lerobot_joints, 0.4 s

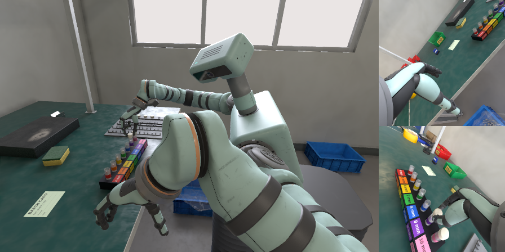R joints 93 54 -43 106 100 -84 58, 603 -38 91, -8 21 -97, 78 62 7, 7, tips 13 26 105, 13 54 105, 5 38 53. L joints -44 74 107 128 139 -103 53, 355 434 194, 0 0 -100, -100 0 0, 81, tips 13 10 103, 18 -89 104, 3 -90 105. Torso joints 48. Base. Camera 224 648 494, 17 -88 -44, -98 -19 1
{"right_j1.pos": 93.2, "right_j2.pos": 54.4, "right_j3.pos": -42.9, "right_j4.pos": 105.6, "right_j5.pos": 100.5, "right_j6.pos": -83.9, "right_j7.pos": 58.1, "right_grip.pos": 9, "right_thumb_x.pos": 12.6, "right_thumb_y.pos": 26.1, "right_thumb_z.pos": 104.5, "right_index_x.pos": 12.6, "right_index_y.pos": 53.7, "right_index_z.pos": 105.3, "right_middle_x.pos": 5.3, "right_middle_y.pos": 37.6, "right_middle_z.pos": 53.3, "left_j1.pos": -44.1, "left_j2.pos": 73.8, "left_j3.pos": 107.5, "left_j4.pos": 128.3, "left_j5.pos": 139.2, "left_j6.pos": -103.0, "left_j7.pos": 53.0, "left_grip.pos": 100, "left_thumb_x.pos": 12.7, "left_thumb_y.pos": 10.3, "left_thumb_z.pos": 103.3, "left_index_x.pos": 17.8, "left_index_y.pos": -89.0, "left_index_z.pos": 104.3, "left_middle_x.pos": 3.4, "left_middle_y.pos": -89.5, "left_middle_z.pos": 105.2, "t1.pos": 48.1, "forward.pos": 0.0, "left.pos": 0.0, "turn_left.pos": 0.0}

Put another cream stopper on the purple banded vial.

{"right_j1.pos": 94.3, "right_j2.pos": 54.0, "right_j3.pos": -44.0, "right_j4.pos": 104.8, "right_j5.pos": 101.4, "right_j6.pos": -85.4, "right_j7.pos": 58.6, "right_grip.pos": 0, "right_thumb_x.pos": 13.8, "right_thumb_y.pos": 41.4, "right_thumb_z.pos": 99.8, "right_index_x.pos": 14.6, "right_index_y.pos": 39.6, "right_index_z.pos": 100.5, "right_middle_x.pos": 5.3, "right_middle_y.pos": 37.7, "right_middle_z.pos": 53.3, "left_j1.pos": -44.1, "left_j2.pos": 73.8, "left_j3.pos": 107.4, "left_j4.pos": 128.3, "left_j5.pos": 139.2, "left_j6.pos": -102.9, "left_j7.pos": 53.0, "left_grip.pos": 100, "left_thumb_x.pos": 12.7, "left_thumb_y.pos": 10.3, "left_thumb_z.pos": 103.3, "left_index_x.pos": 17.8, "left_index_y.pos": -89.0, "left_index_z.pos": 104.3, "left_middle_x.pos": 3.4, "left_middle_y.pos": -89.5, "left_middle_z.pos": 105.2, "t1.pos": 48.1, "forward.pos": 0.1, "left.pos": -0.1, "turn_left.pos": 0.0}
